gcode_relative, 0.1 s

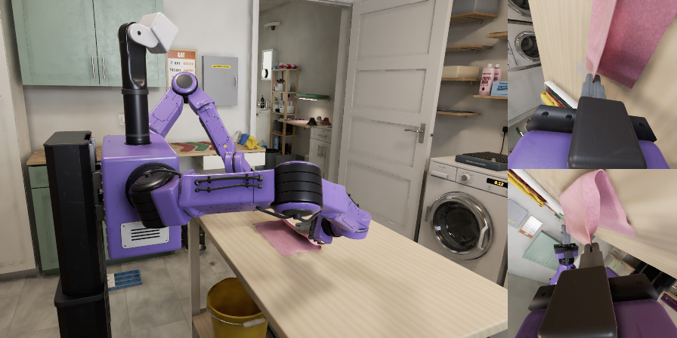R 506 -90 922, -23 88 -41, -48 -47 -74, 2. L 502 147 921, 63 0 -78, -78 1 -63, 2. Base. Camera -8 -959 1357, 37 90 -24, 93 -37 2

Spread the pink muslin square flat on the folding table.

T1 G91 G1 X-4.8 Y0.3 Z-5.8 A-1.4 B-2.8 C0.9 S0.0
T2 G91 G1 X-4.3 Y-0.1 Z-5.4 A0.2 B-1.8 C0.0 S0.0
